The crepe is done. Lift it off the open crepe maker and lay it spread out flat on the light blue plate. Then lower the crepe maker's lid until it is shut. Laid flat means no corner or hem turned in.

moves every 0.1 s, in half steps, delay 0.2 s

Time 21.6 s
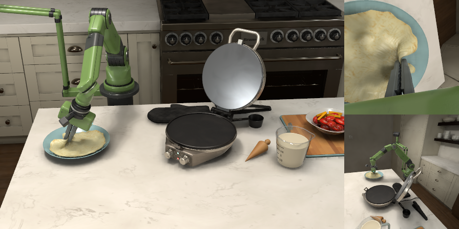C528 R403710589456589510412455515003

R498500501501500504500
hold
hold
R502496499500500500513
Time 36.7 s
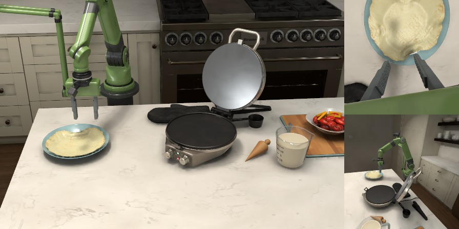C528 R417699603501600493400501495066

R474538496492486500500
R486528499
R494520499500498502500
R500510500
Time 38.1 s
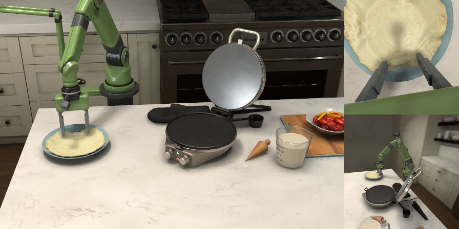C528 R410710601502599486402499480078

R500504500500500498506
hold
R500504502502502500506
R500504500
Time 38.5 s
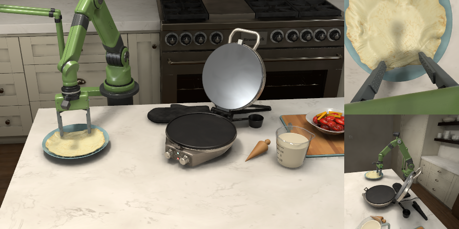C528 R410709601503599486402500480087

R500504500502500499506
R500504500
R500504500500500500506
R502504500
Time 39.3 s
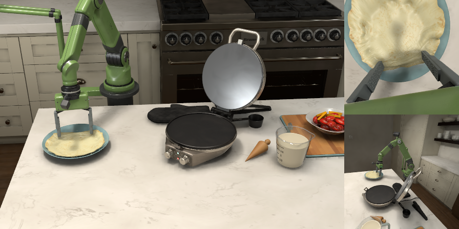C528 R410708599503599486402500480102

R500504500500500500500
hold
hold
R499500506
R497496512
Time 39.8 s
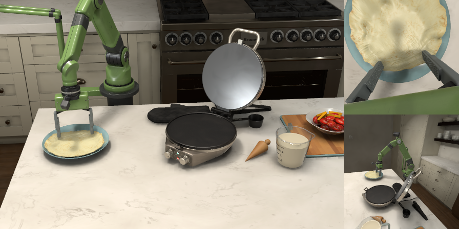C528 R410708599503599486402500480103

R498488510
R503476507500500500490
R514456503500500500489
R526440502500500500481
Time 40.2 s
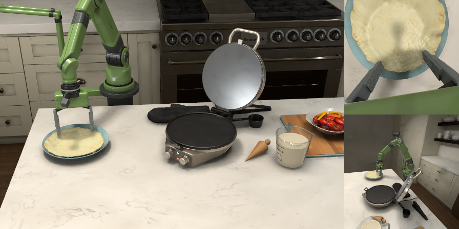C528 R410705601503599486402500480104

R528440503
R524452502
R512474501
R504490499
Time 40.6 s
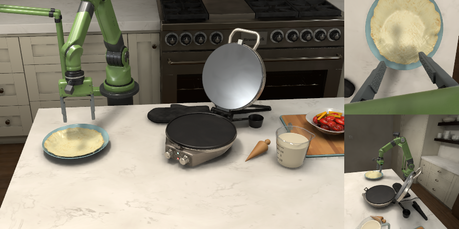C528 R415693601503599486402500480085

hold
hold
R519492505500498498497
R542480512499494496495
R566468518496490493500
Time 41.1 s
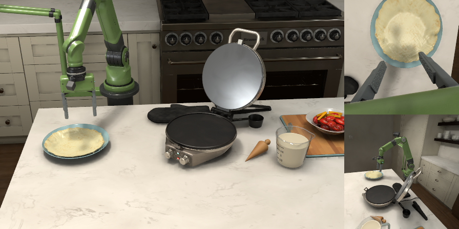C528 R416692601503599486402500480085

R583462522496488493500
R591456523496488493497
R594454526496488491494
R596454527496486489500
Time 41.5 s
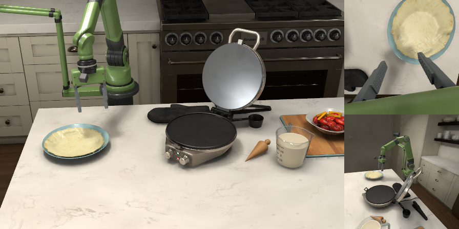C528 R432685605508598484404504473078

R595454524495486488497
R595454524495486488500
R594454526496486491497
R595454524496486491500
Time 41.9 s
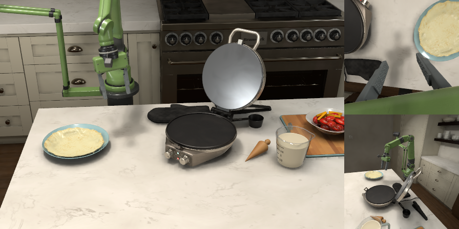C528 R453674611517597481408509463071

R595454524495486488497
R594454526495488488500
R594452526495488488497
R597454525496486491500
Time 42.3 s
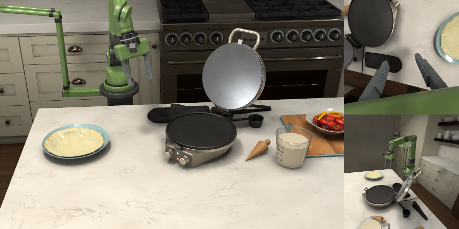C528 R471666616525595480412513454065

R597454525496486491497
R595454524495486488500
R594452526495486488496
R596452527496486489500
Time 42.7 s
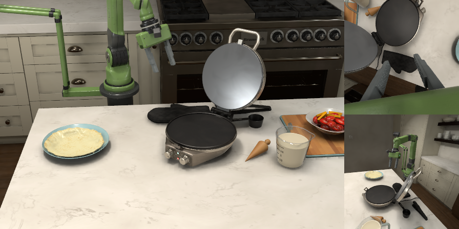C528 R494654623534592479419517444059

R596454527496486489497
R595454524494486490500
R593454524494486490497
R596452527495486488500
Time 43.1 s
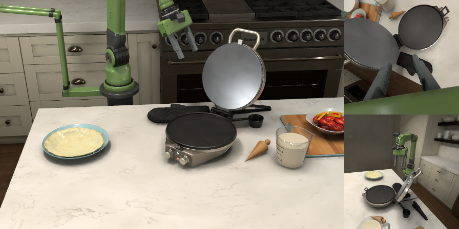C528 R515644629543588480427521435052

R594454526495488488497
R592456528496488491500
R592458530496488491500
R588462537496488491500
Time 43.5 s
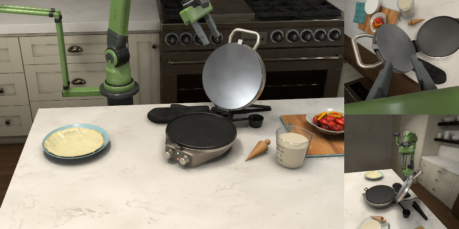C528 R536633634551584481435523428046

R580468544497490493500
R562480543499494496500
R546490540
R525496524
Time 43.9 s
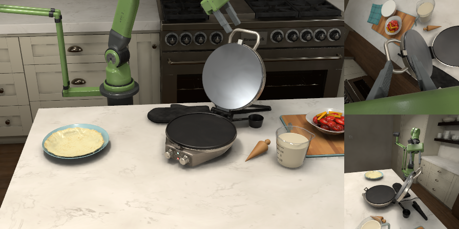C528 R554626643556581483442524422046

hold
hold
hold
R498500500498500500500
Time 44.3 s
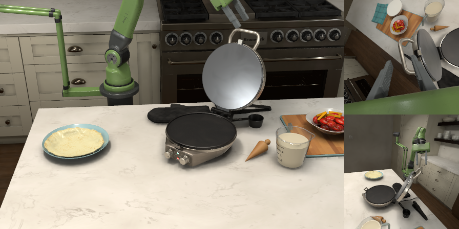C528 R559625647557581483442524422046

R500502498
R511514496
R520530492
R527540492
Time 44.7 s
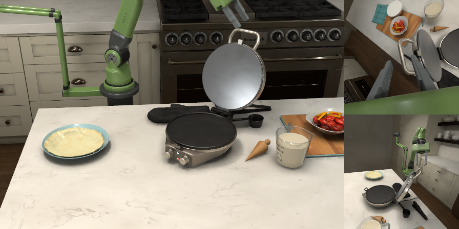C528 R560626647557580483442524422046

R529542490
R524532493
R517524496
R507512497
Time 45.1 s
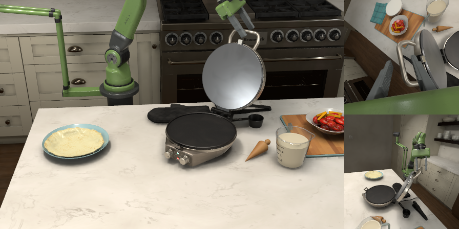C528 R565634645557581483442524422046

R502504499
hold
R500500500500500500460
R500500500500500500460
R500500500500500500460
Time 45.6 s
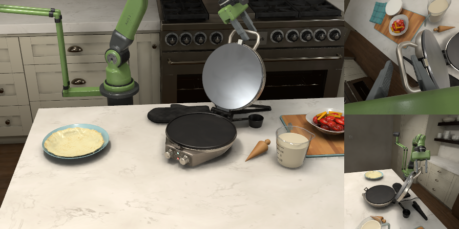C528 R566636645557580483442524422046

hold
R500500500500500500464
hold
hold
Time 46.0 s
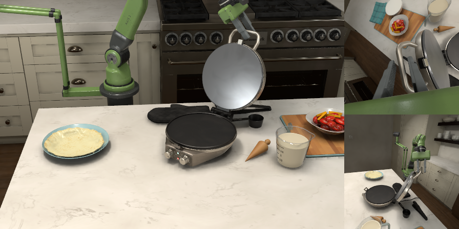C528 R566636645557580483442524422016

hold
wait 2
R487488485
R473476465
R456468440
